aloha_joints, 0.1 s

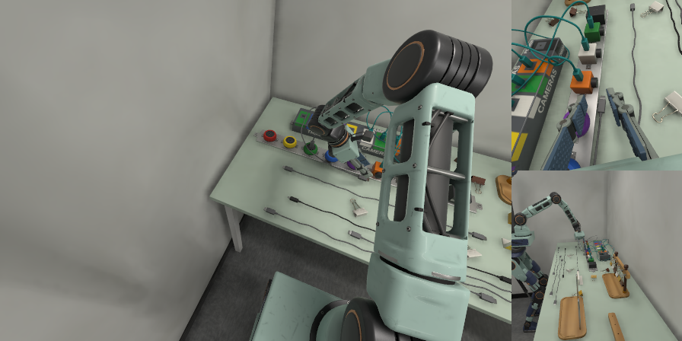R joints -7 57 17 94 -72 63 -34, 579 -12 69, 20 -67 -71, -96 -28 0, 39. Torso joints 360. Base. Camera -13 163 726, 53 22 -82, 38 -92 0
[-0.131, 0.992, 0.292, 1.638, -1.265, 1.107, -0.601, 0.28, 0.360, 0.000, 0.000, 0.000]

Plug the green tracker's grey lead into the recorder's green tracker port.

[-0.133, 1.001, 0.279, 1.652, -1.289, 1.091, -0.582, 0.22, 0.360, 0.000, 0.000, 0.000]
